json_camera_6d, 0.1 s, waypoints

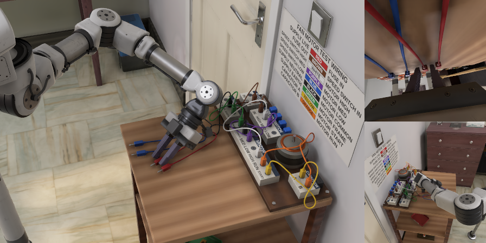R -61 101 1320, -61 79 10, 61 54 -59, 23. Base. Camera 1802, -1 -74 -68
{"arm": {"position": [-0.061, 0.101, 1.320], "rotation": [0.516, 0.299, 0.803, 0.605, 0.536, -0.589], "gripper": 0.023}, "base": [0.000, 0.000, 0.000]}

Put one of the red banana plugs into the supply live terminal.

{"arm": {"position": [-0.061, 0.102, 1.322], "rotation": [0.518, 0.293, 0.803, 0.605, 0.538, -0.587], "gripper": 0.000}, "base": [0.000, 0.000, 0.000]}
